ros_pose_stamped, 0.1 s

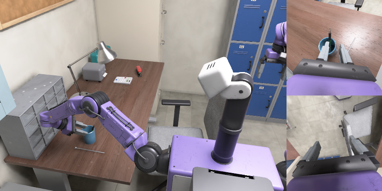R 518 -245 1183, 0 0 -100, 0 100 0, 94. L 338 651 847, 48 -56 -67, -87 -38 -31, 34. Camera -494 156 1670, 82 16 -55, 20 -98 0
right_pose: {position: {x: 0.5179, y: -0.2455, z: 1.1830}, orientation: {x: 0.000, y: 1.000, z: 0.001, w: 0.000}}
right_gripper: {position: 0.0940}
left_pose: {position: {x: 0.3383, y: 0.6506, z: 0.8473}, orientation: {x: 0.730, y: -0.550, z: 0.397, w: 0.087}}
left_gripper: {position: 0.0340}

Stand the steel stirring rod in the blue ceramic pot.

right_pose: {position: {x: 0.5184, y: -0.2456, z: 1.1827}, orientation: {x: 0.000, y: 1.000, z: 0.001, w: 0.000}}
left_pose: {position: {x: 0.3143, y: 0.6546, z: 0.8302}, orientation: {x: 0.718, y: -0.606, z: 0.319, w: 0.127}}
